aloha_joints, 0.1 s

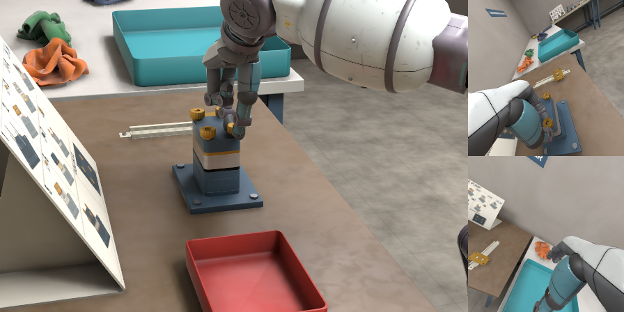R joints 30 106 -4 127 85 -58 42, 545 -429 445, 0 0 -100, 100 0 0, 119, tips 21 -14 152, 30 130 154, 6 130 155. L joints 62 49 -50 98 83 -67 -35, 683 199 134, -1 1 -100, -35 93 1, 8, tips 20 -37 153, 24 -76 154, 9 -55 85. Torso joints 524. Camera 837 1342 585, -12 -91 -40, -99 13 1
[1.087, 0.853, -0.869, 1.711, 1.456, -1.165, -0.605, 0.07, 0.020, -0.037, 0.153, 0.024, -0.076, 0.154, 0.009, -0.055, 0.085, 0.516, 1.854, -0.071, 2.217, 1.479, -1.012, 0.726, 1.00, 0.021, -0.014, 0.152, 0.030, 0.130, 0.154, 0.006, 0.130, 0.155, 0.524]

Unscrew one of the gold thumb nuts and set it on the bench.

[0.962, 0.859, -0.759, 1.849, 1.131, -1.113, -0.117, 0.00, 0.023, -0.051, 0.149, 0.026, -0.062, 0.150, 0.009, -0.055, 0.082, 0.515, 1.855, -0.071, 2.217, 1.478, -1.013, 0.726, 1.00, 0.021, -0.014, 0.152, 0.030, 0.130, 0.154, 0.006, 0.130, 0.155, 0.524]
